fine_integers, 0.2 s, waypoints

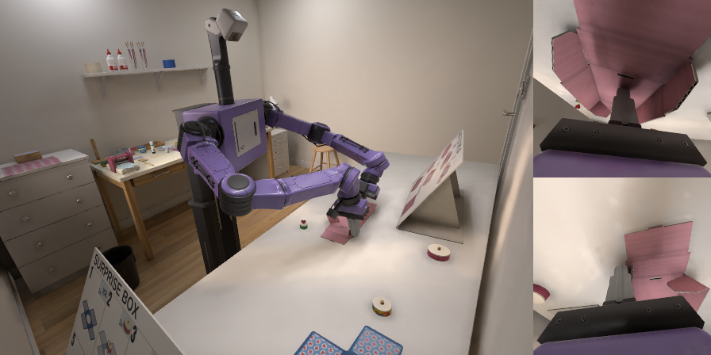R 565 -113 27, 15 14 -98, -96 27 -11, 0. L 544 24 21, -27 -56 -79, 95 -27 -14, 0. Camera 666 -903 552, -43 82 -37, 90 43 -9
56543,-11262,2665,-17878,23303,338,0,54427,2377,2067,21365,16953,-8492,0

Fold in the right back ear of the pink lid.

54549,-10000,2556,-18002,23553,851,48,54395,2421,1359,21414,17022,-8476,22
